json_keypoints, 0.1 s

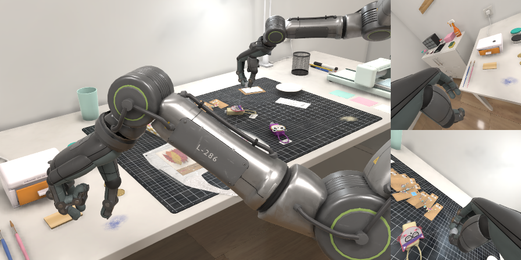R 502 -698 95, -1 0 -100, 73 -69 -1, 9, tips 18 41 148, 29 67 149, 8 68 149, -11 49 69, -26 48 62. L 728 266 197, 0 0 -100, -100 0 0, 33, tips 18 -30 148, 28 -81 149, 7 -81 149, -12 -48 79, -25 -47 71. Camera 456 776 611, 15 -88 -44, -99 -16 -2
{"right": {"points": [502.7, -697.9, 215.5, 491.2, -687.6, 95.6, 512.0, -707.4, 95.4], "thumb": [17.9, 41.0, 147.8], "index": [28.7, 67.1, 149.3], "middle": [7.7, 67.7, 149.2], "ring": [-11.4, 48.5, 68.8], "little": [-25.5, 48.4, 61.9]}, "left": {"points": [728.0, 265.4, 316.9, 701.4, 265.6, 197.0, 754.1, 265.6, 196.9], "thumb": [17.8, -30.4, 147.7], "index": [28.1, -80.7, 148.8], "middle": [7.5, -81.0, 148.5], "ring": [-11.7, -48.1, 78.8], "little": [-25.4, -46.5, 71.2]}}

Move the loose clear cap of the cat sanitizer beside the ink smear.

{"right": {"points": [536.0, -658.4, 233.7, 521.7, -648.3, 114.5, 537.6, -660.4, 113.3], "thumb": [18.6, 50.9, 145.0], "index": [27.3, 61.5, 147.4], "middle": [7.4, 63.6, 147.2], "ring": [-11.9, 49.7, 67.6], "little": [-25.5, 49.4, 60.6]}, "left": {"points": [728.4, 265.6, 316.6, 702.1, 265.7, 196.6, 754.5, 265.7, 196.6], "thumb": [17.4, -31.1, 147.8], "index": [28.4, -80.7, 148.9], "middle": [7.5, -81.2, 148.7], "ring": [-11.8, -47.4, 79.1], "little": [-25.4, -47.0, 70.6]}}
